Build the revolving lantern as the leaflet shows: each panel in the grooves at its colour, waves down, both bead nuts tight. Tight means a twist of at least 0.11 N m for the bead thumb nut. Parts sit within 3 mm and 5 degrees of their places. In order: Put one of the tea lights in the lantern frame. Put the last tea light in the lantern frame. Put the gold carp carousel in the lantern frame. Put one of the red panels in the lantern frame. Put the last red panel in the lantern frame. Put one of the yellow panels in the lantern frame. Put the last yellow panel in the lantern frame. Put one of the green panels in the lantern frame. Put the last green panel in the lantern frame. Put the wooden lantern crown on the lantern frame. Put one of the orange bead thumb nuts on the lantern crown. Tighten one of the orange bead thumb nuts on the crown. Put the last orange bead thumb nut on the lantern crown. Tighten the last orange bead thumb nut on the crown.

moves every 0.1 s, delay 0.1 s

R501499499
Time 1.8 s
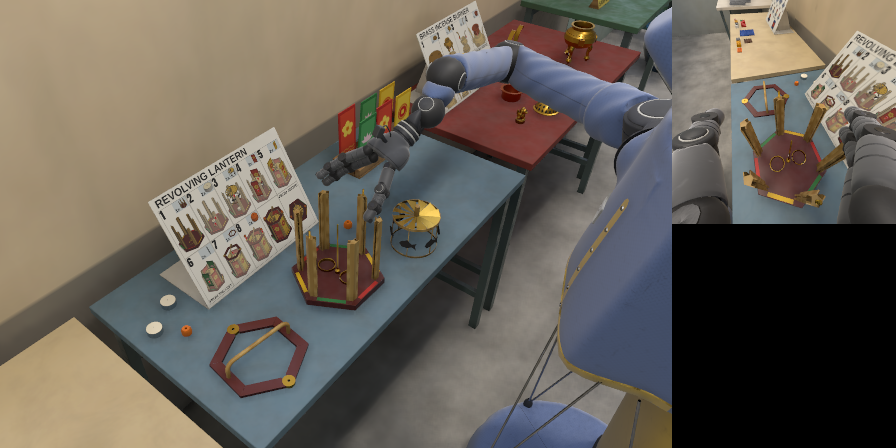C541 R507698506430553452446504584152t500408677i515590678m485590678e625678635

R501498498
R501494498e503497500
R500490498e504492501
R500485498e504487501
R501482498e504484501
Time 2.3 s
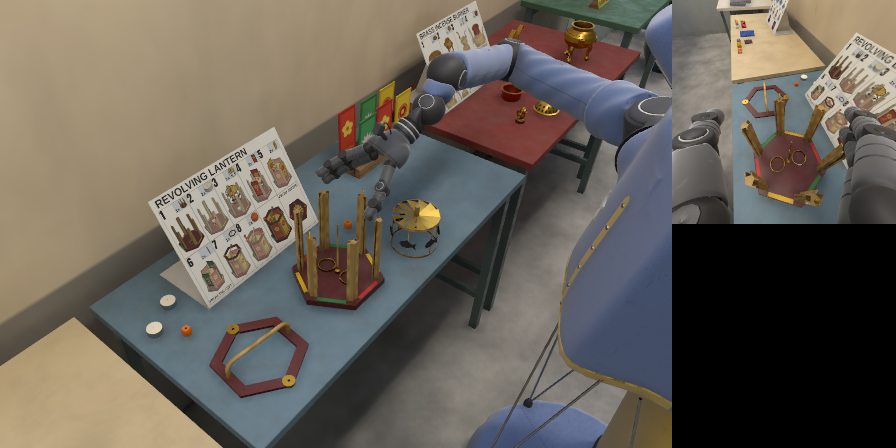C541 R507695506430553452446504584152t500408677i515590678m485590678e625674635

R501478499e504481501
R501474499e503479501
R501475499e503480501
R500479498e503483501
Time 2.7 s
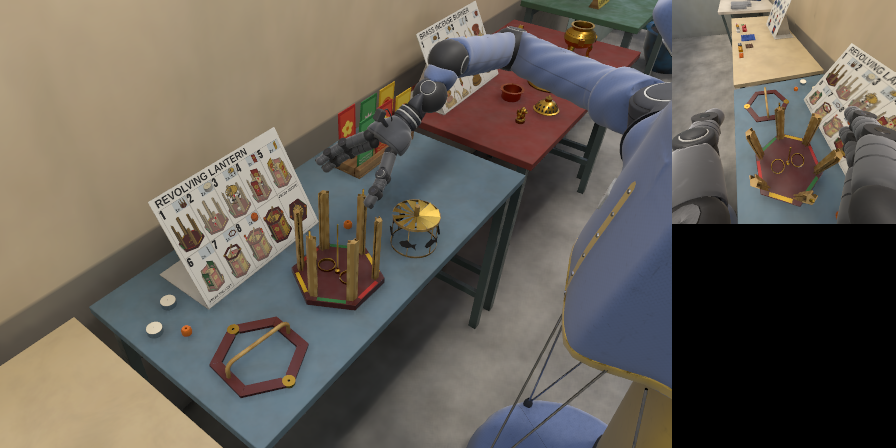C541 R507685506430553452446504584152t500408677i515590678m485590678e624665635

R500480498e504484501
R500479499e505482501
R501478499e505481501
R501478498e504481501
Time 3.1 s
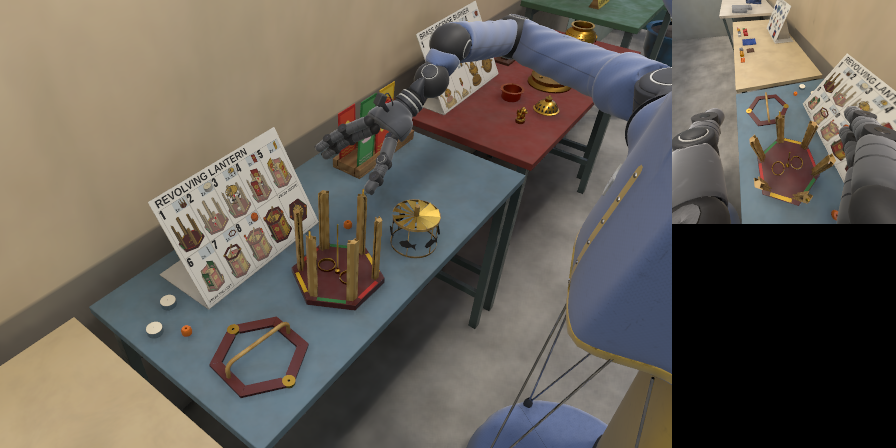C541 R507676506430553452446504584152t500408677i515590678m485590678e624656635

R501480498e504482501
R500480498e504483501
R500479498e504482501
R501479499e505481501
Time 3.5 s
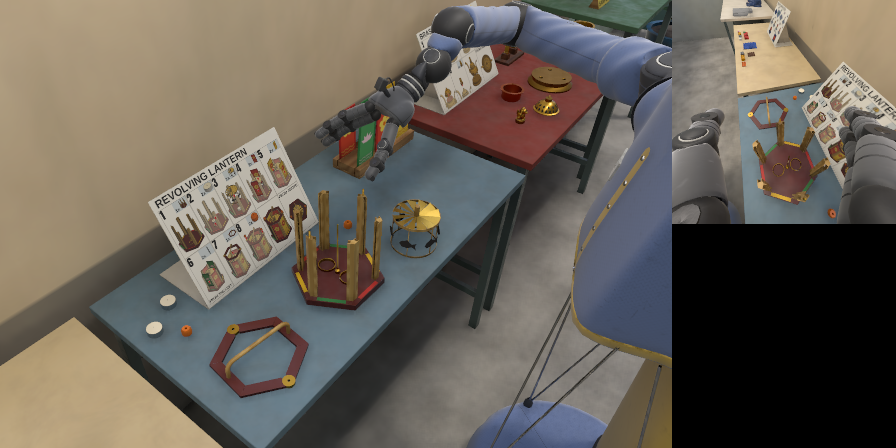C541 R507668506430553452446504584152t500408677i515590678m485590678e624647635

R501480499e505483501
R501479498e504482501
R500481498e504483501
R500482498e505485501
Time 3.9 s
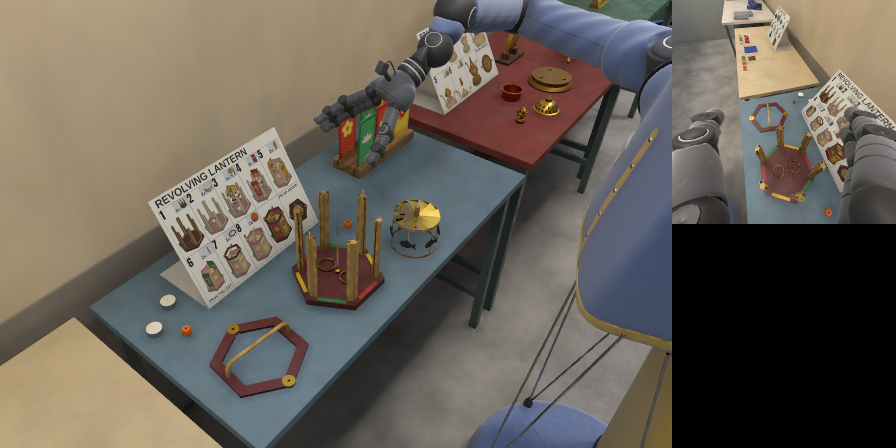C541 R507659506430553452446504584152t500408677i515590678m485590678e624639635

R501479498e505482501
R501477498e505480501
R501477498e505480501
R501476498e505479501
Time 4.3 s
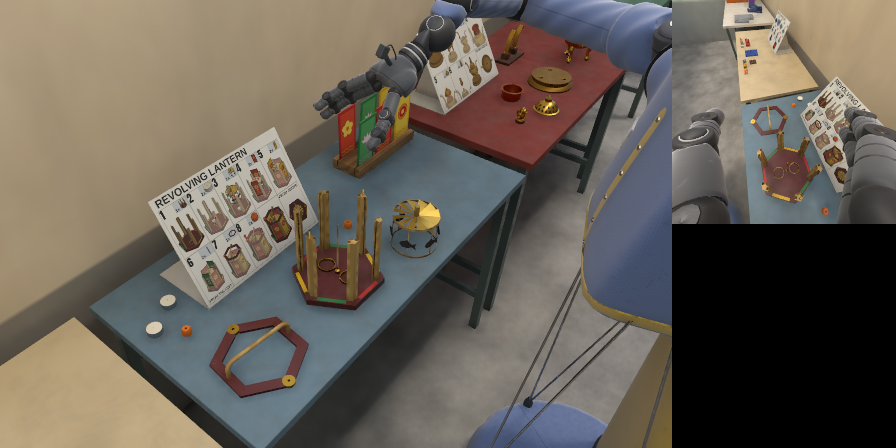C541 R507650506430553452446504584152t500408677i515590678m485590678e624629634

R501476499e505479502
R501481499e505484501
R500482498e505485501
R500480498e505482501
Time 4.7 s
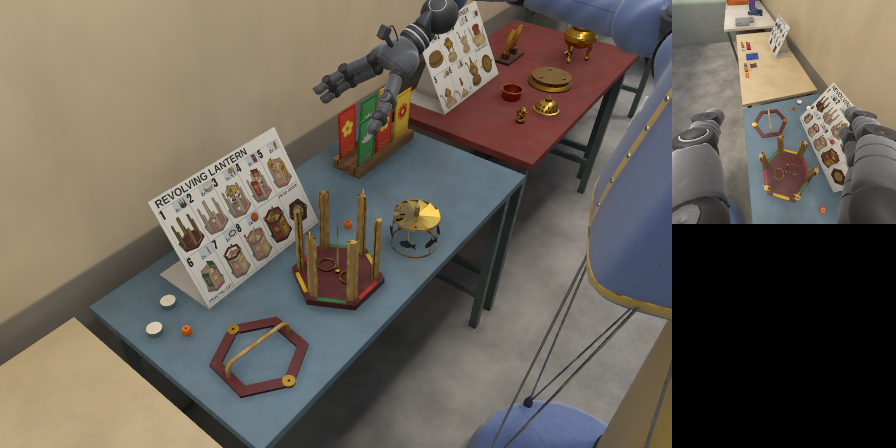C541 R507641506430553452446504584152t500408677i515590678m485590678e624621634

R501481498e506482501
R501485498e506486501
R501489498e506491502
R501494498
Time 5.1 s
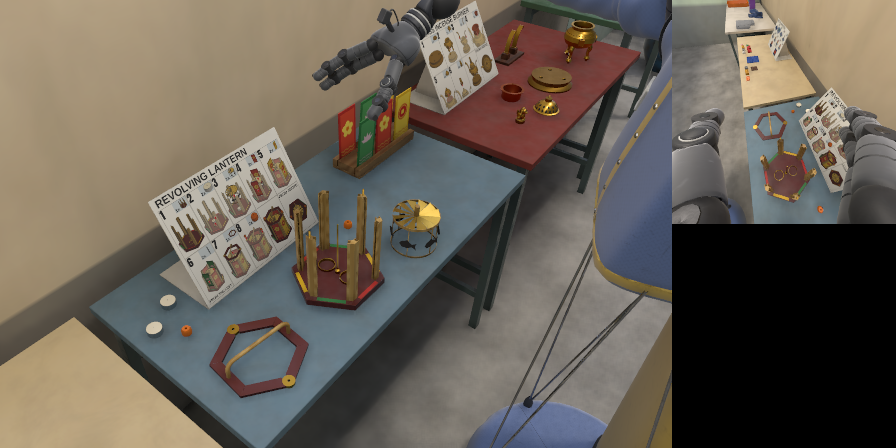C541 R507634506430553452446504584152t500408677i515590678m485590678e625614635

hold
hold
hold
R501498498
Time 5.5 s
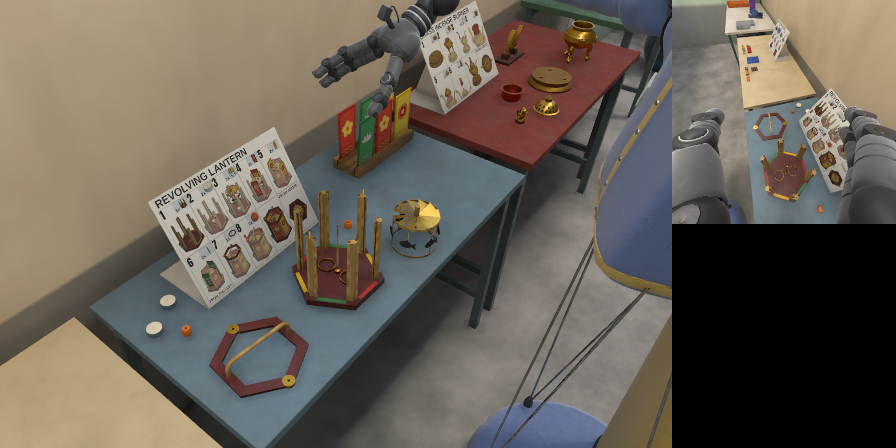C541 R507633506430553452446504584152t500408677i515590678m485590678e624613634

hold
B501501504
B504505514
B507509528
B510514542
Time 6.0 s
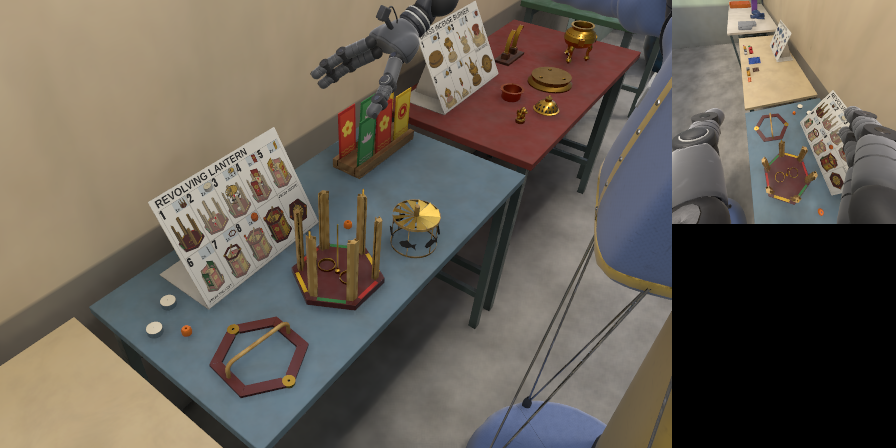C541 R504633501432553450443504582152t500408677i515590678m485590678e613613631

B514518553
B516521562
B517523568
B517523570
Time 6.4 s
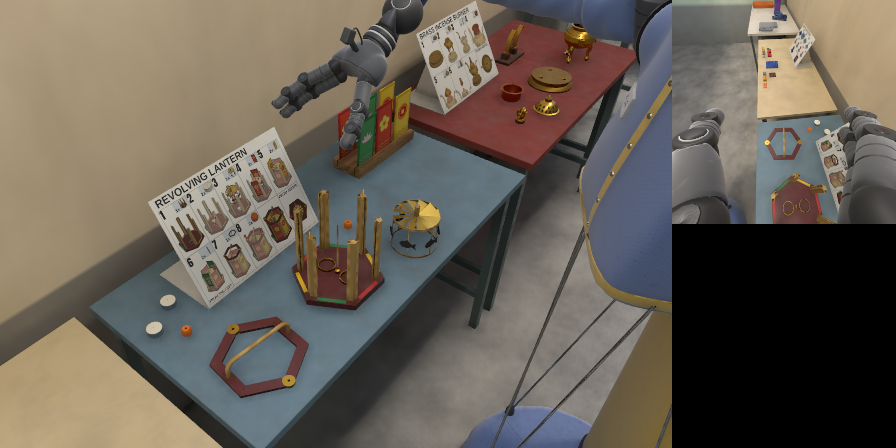C541 R486634466441553439430504571152t500408677i515590678m485590678e569613612

B517523568
B516522563
B513519555
B511514544
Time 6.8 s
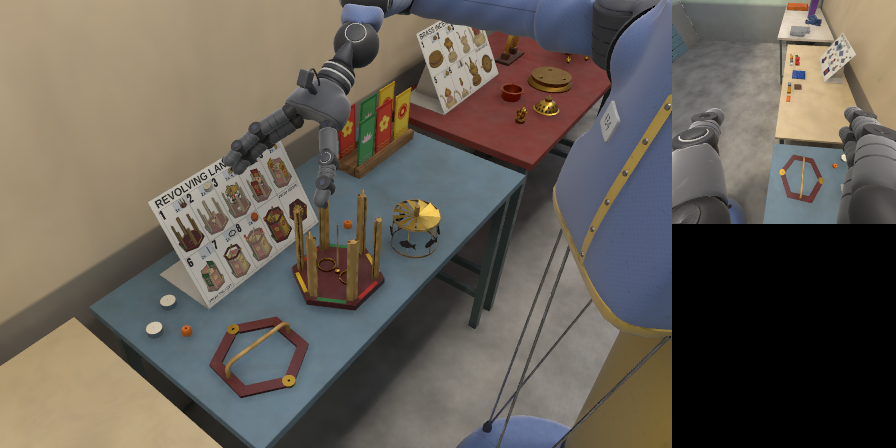C541 R475633424455553429417504556152t500408677i515590678m485590678e530613585

B508509530
B504505515
hold
hold
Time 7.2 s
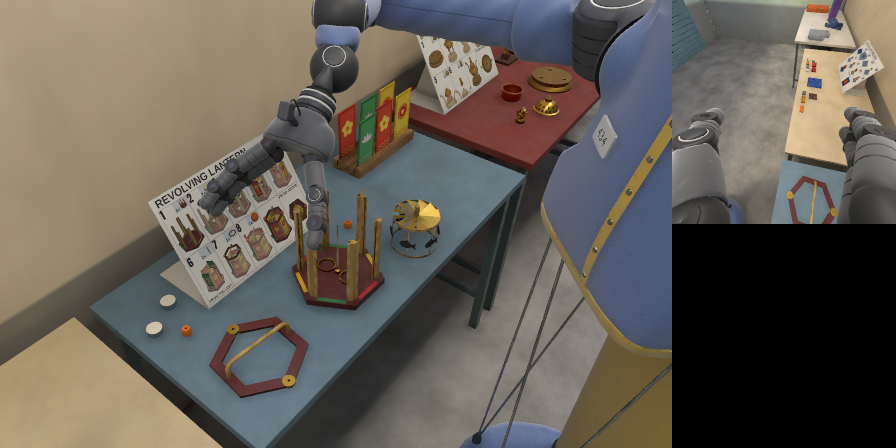C541 R474633407460553425413504549152t500408677i515590678m485590678e519613576

hold
hold
hold
hold
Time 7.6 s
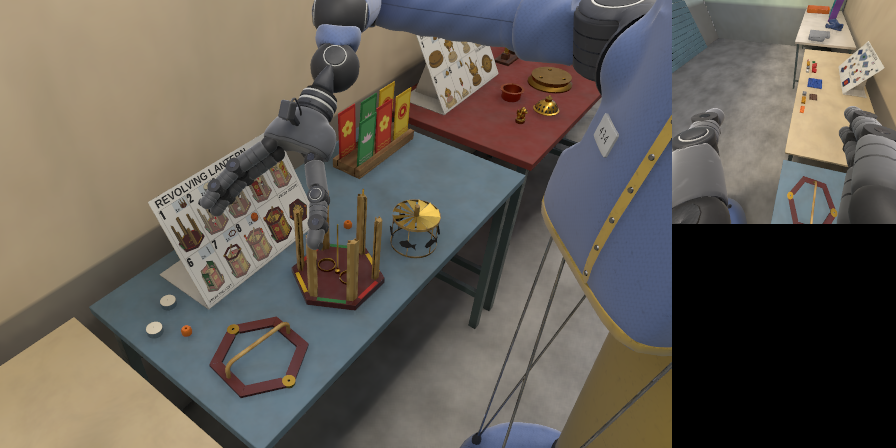C541 R474633407460553425413504549152t500408677i515590678m485590678e518613576

hold
R497504504499504494500t500501500i500499500m500499500
R491510510498508487500t500510500i500490500m500490500
R485516515497512482500t500512500i500488500m500488500
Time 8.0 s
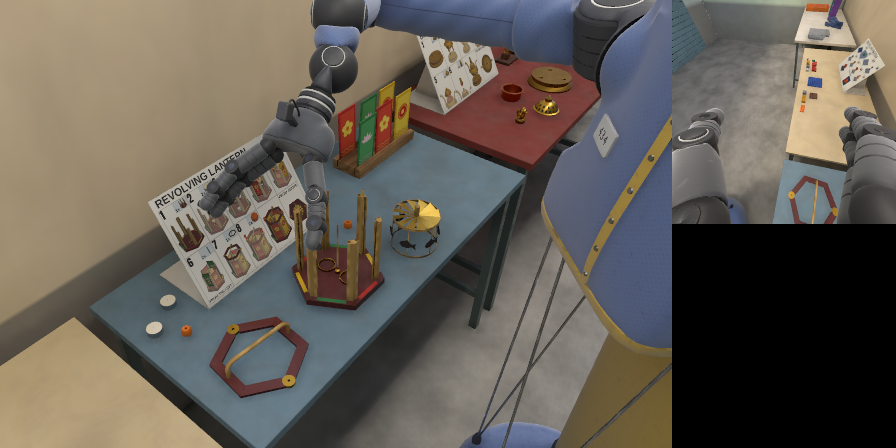C541 R472635409461555426416510553152t500409677i515589678m485589678e519613576

R481520518496516478500t500511500i500489500m500489500
R480521519496518476500t500508499i500490499m500490499
R480520520497519476500t500507500i500489500m500489500
R480521520498519477500t500506500i500489500m500489500
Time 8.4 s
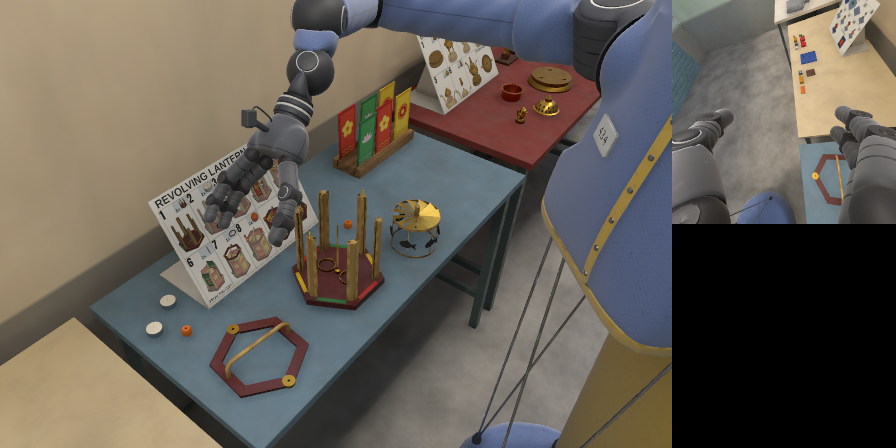C541 R464645418464564432439540569128t500423677i515574678m485574678e521615578

R480521520498520478500t500506500i500489500m500489500
R480521520498521478500t500507500i500489500m500489500
R480521520498521479500t500507500i500489500m500489500
R481521519499522480500t500508500i500489500m500489500e498499499
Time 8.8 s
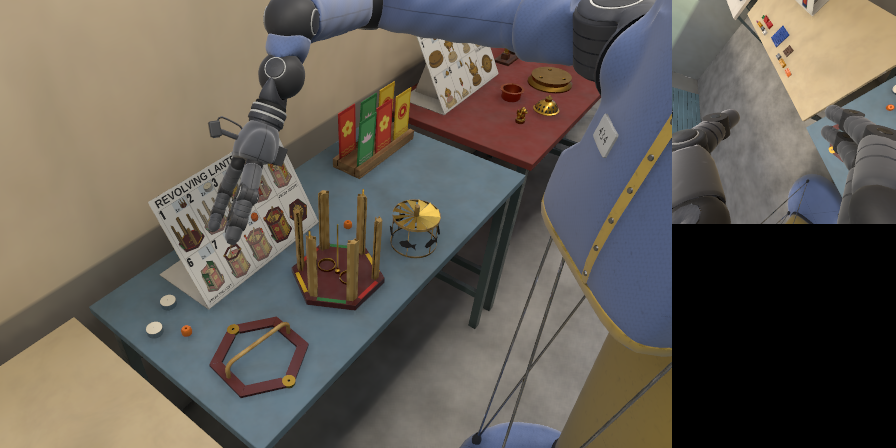C541 R454655427468573439480558579107t500431677i515561678m485561678e520616577

R481521519499523480500t500509500i500488500m500488500
R480520519499523481500t500509500i500488500m500488500
R480521520500523481500t500509500i500488500m500488500
R480521520500524482500t500509500i500488500m500488500
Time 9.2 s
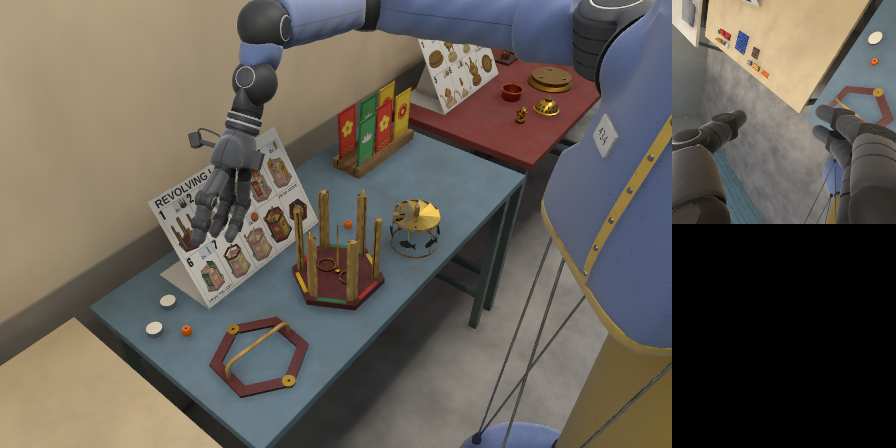C541 R445665437472580447527559576084t500441677i515547678m485547678e518616575

R480521519500525483500t500509500i500488500m500488500
R480521519501525483500t500510500i500495500m500495500
R480521519502525484500t500511500i500494500m500494500e490494490
R480521519502526485500t500512500e490488491
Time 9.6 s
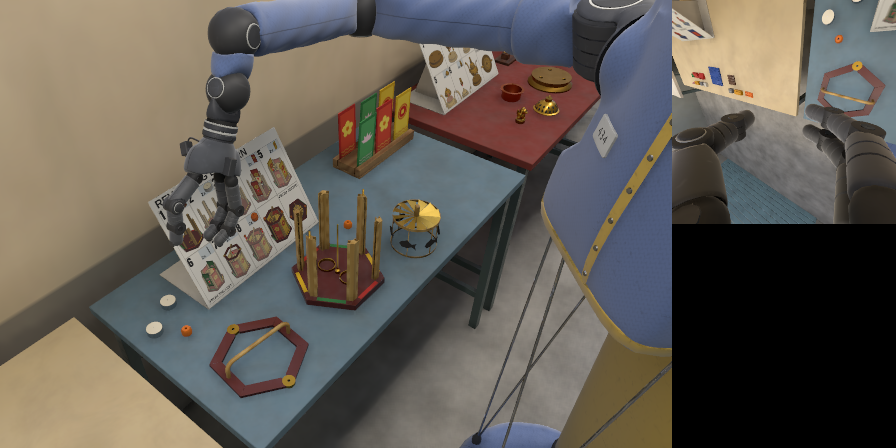C541 R435676446478587457568546558062t500452677i515536678m485536678e514616570

R480520520502526485500t500512500e490483492
R481521520502527486500t500507499i500493499m500493499e489486490
R480521520503527487500i500499500m500499500e489486489
R480521520503527488500t500502500e488487487
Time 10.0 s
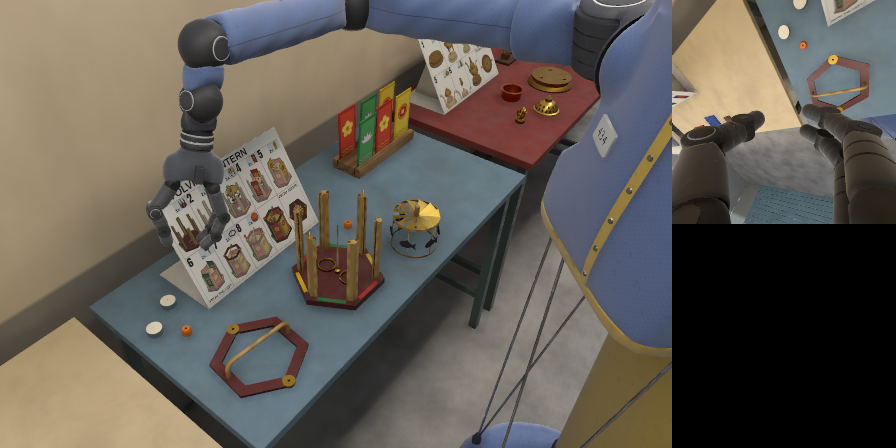C541 R426686456483593467593526525044t500464677i515531678m485531678e510609566

R480520519503528489500e486488484
R481521519504528489500e486490482
R480522520504528490500t500501500e486491481
R480523519505528491500e485486478
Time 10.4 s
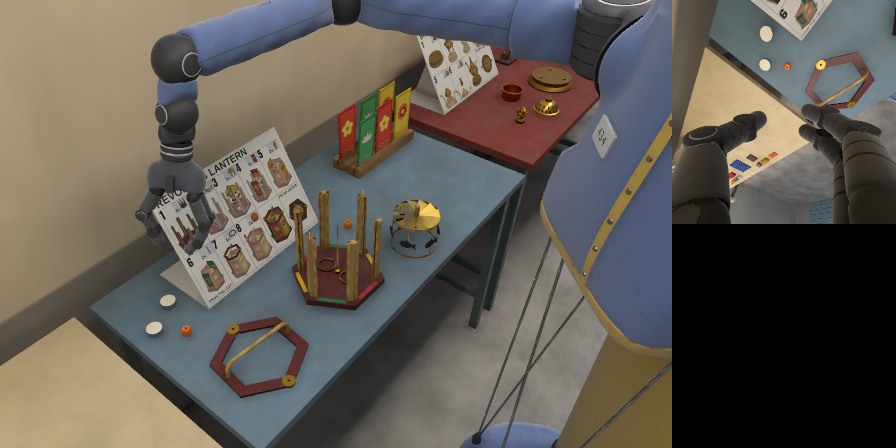C541 R417697465488597477598508483044t500466677i515532678m485532678e504604559

R480525519505528492500e484488476
R480529519506528493500e481494471
R481534520506529493500e483502470
R481537518506528494500e484514468
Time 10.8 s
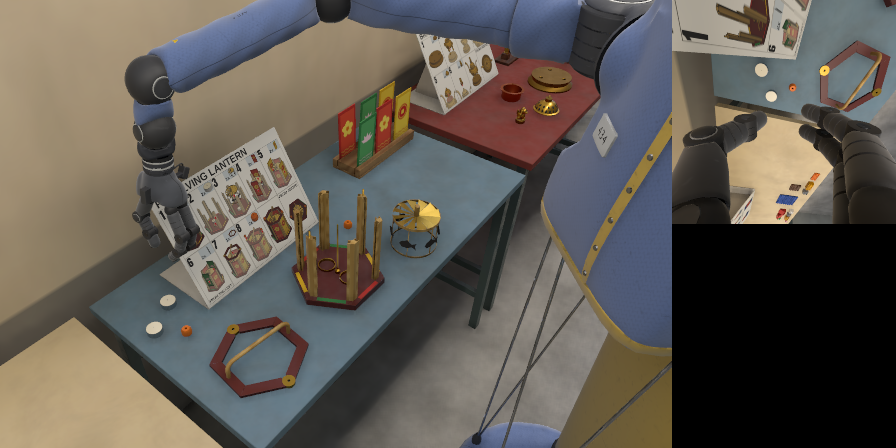C541 R407710475494599488582498443044t500466677i515532678m485532678e496601548

R483542517506525495500e486523467
R486546514505521497500
R489548512505518498500
R492548508504513499500
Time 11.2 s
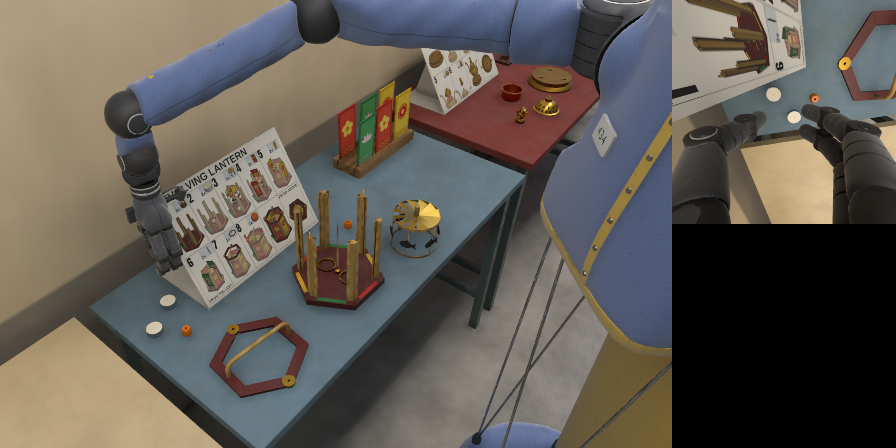C541 R399730483499600496556497417044t500466677i515532678m485532678e491612534

R495545504503509500500
R498536502502505501500
R501525500501502501500
R502516500
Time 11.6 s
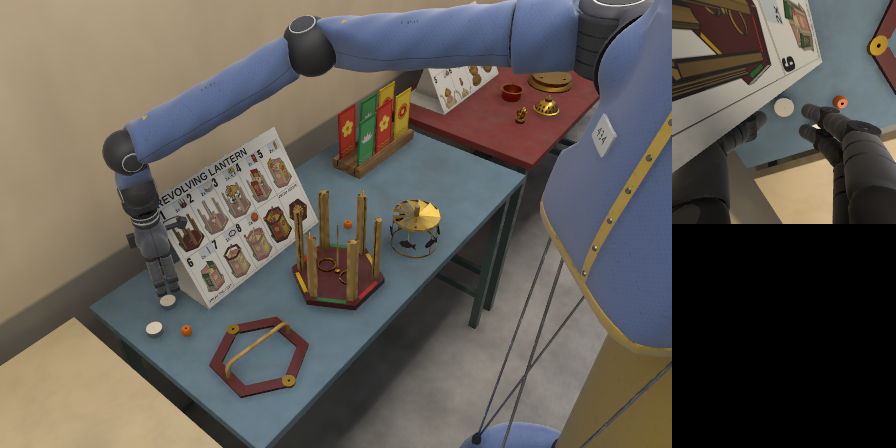C541 R397748485501600499545499411044t500466677i515532678m485532678e490622527

R501510499
R501506499
R502503499
R502501499
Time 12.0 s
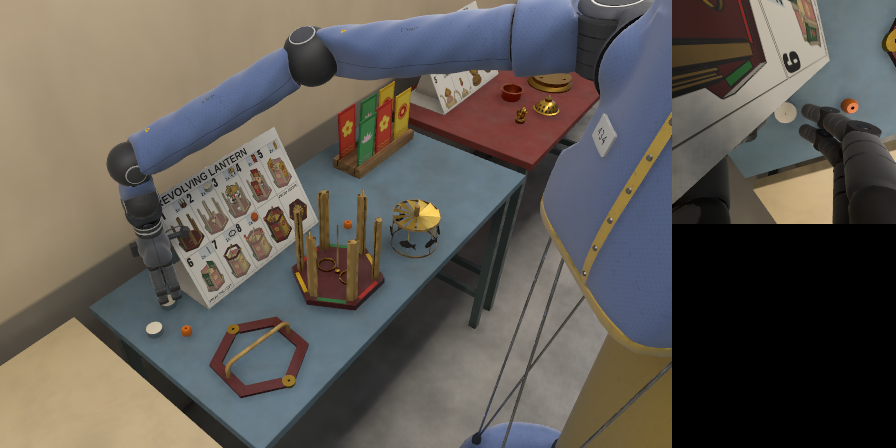C541 R397753485500600500545500411044t500466677i515532678m485532678e490624525

R501499499
hold
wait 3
R502498499
R502497498
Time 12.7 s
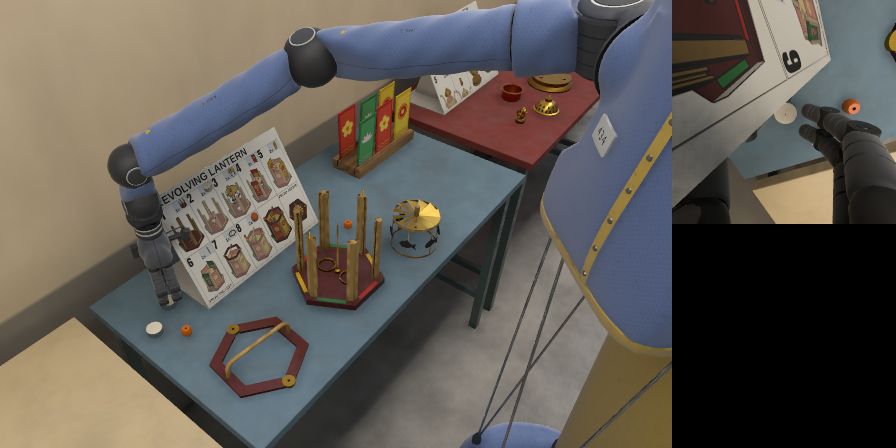C541 R397753485500600500545500411044t500466677i515532678m485532678e490625525

R502496498
hold
R502498499
hold
hold
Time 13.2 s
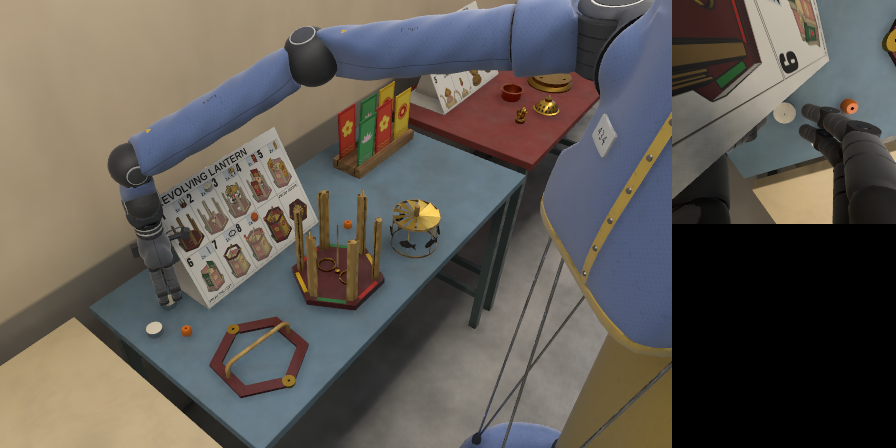C541 R397753485500600500545500411044t500466677i515532678m485532678e490624526

R501503499501500499500
R499508498
R499512498502500499500
R499514499502500498500
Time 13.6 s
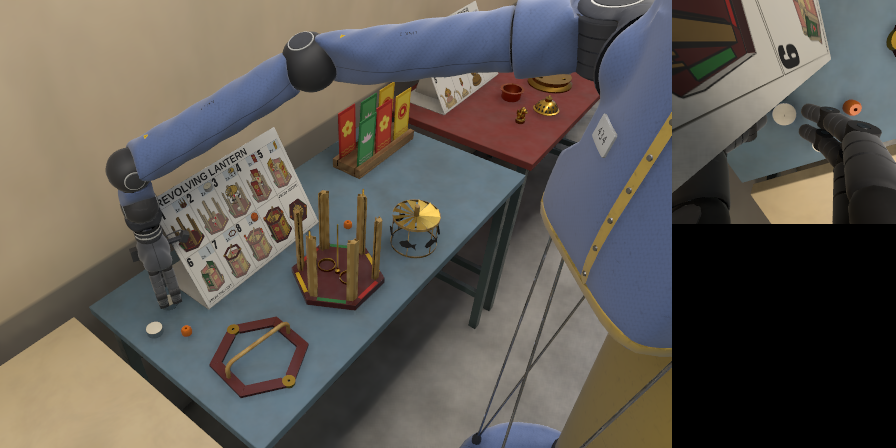C541 R396756485502600501545500411044t500466677i515532678m485532678e489627521

R500513499
R501509499t500502500i500498500m500498500
R502504500t500505500i500495500m500494500
Rt500505500
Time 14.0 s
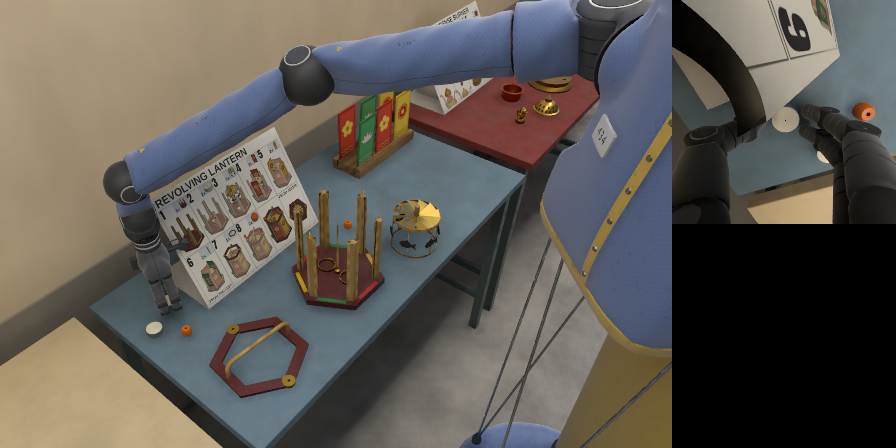C541 R396761485503600502545500411040t500468677i515531678m485530678e488630516

Rt500505500i500495500m500494500
Rt500505500i500494500m500494500
R501499499t500505500m500494500
Rt500500499i500494500m500499500
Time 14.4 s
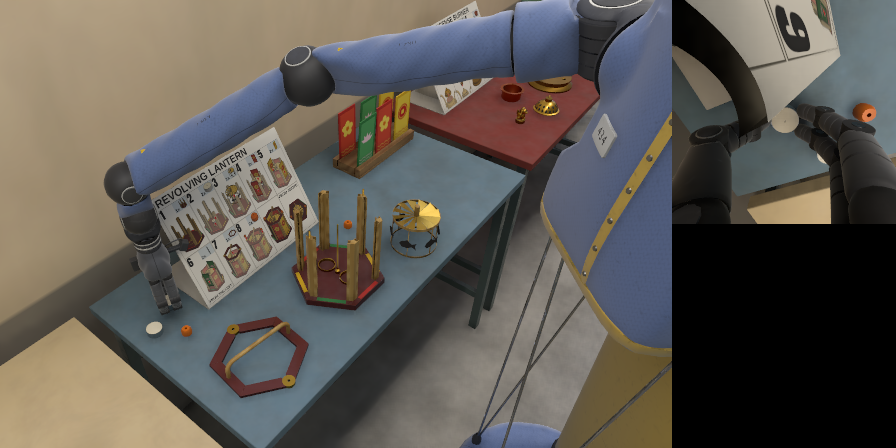C541 R396761484503600502545500411030t500472677i515525679m485525679e488630515

Rt500503499i500498499m500498499
Rt500506498i500496498m500496498
Rt500509498i500496498m500494498
R502498499
R502492499
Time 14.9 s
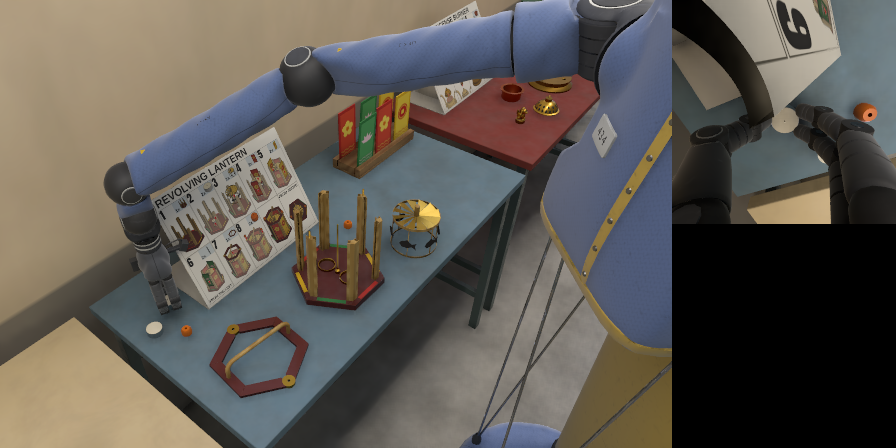C541 R396762484503600502545500411029t500473677i515524678m485524678e488630515

R502483499i500495499
R502470500
R502460500e496478507
R501452499t500508497i500494498m500494498
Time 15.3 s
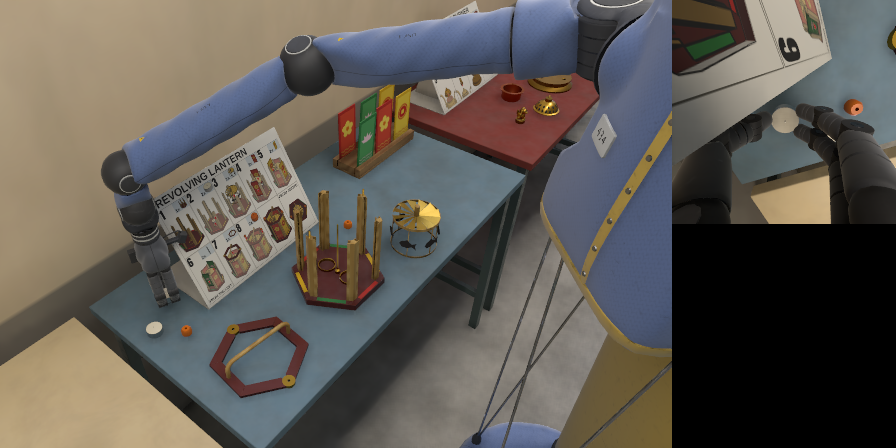C541 R396750484502600502545501411029t500473677i515524678m485524678e488623522

R501448498e496467505
R501447498e494457501
R501447499t500508498e494456499
R503447499e496457500
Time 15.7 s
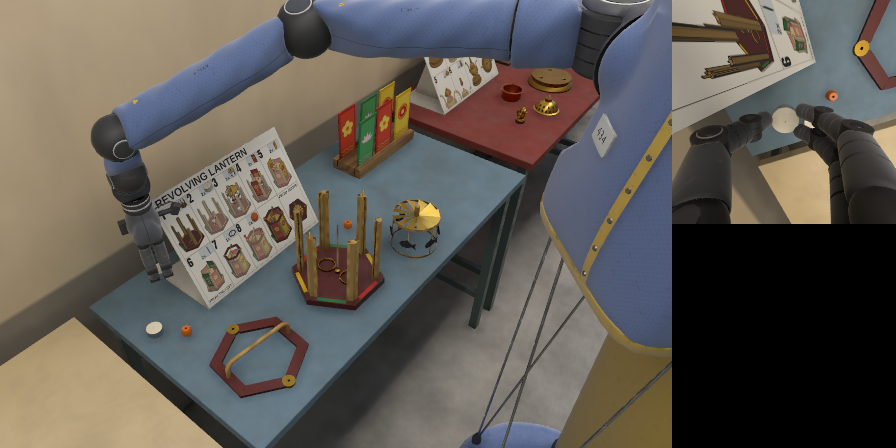C541 R396728484502600502545501411028t500473676i515524678m485524678e487604527

R505447499500498499500e499463502
R509448501500495499500e502465508
R514449501500493499500e505461509
R522454502500489499500e509464515
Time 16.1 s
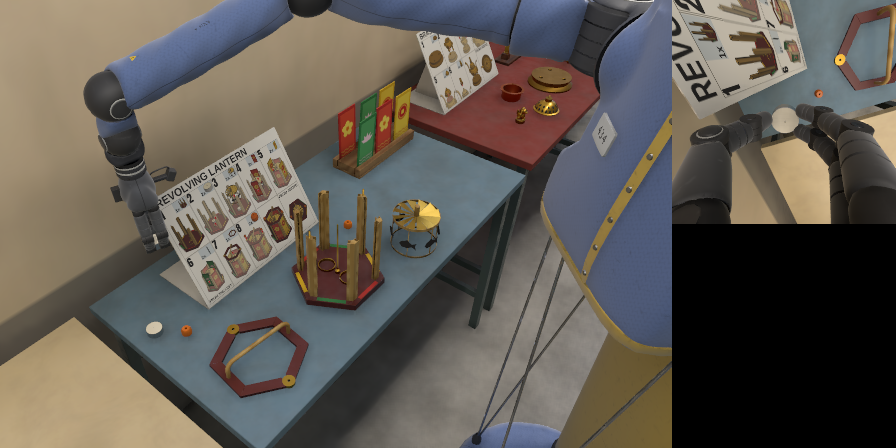C541 R400706485502600502551501414028t500473677i515524678m485524678e490585533

R528461503499485499500e512471520
R533468504499483499500
R537475504500481499500
R540483505500478499500
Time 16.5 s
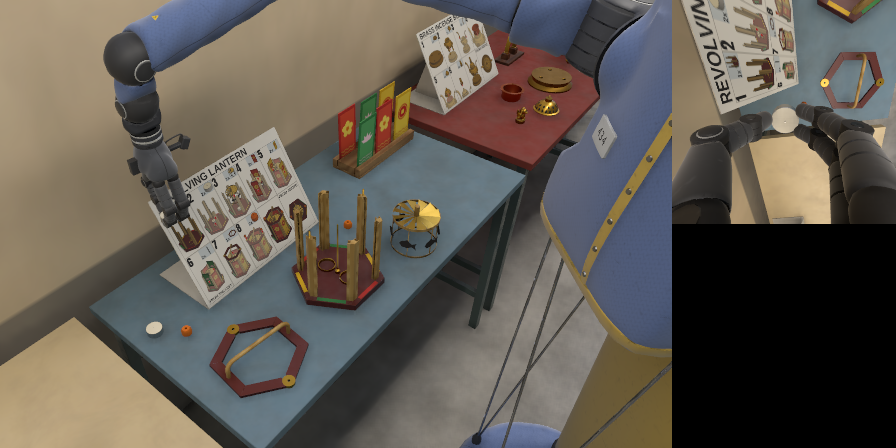C541 R414692487501600502571501429028t500473677i515524678m485524678e497572546

R542488505499477499500
R545492505499476499500e518491526
R547496505500474499500e519492526
R549499505500473499500e520496527
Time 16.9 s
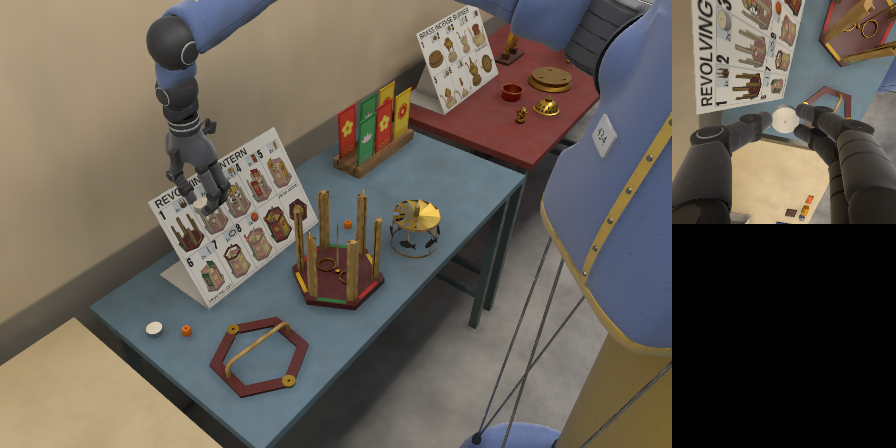C541 R433688489500600502592501460028t500473677i515524678m485524678e507567559

R551503506500472499500e520499526
R551503506500472499500e522499527
R552503506500472499500e523502528
R552503506500472499500e523503527
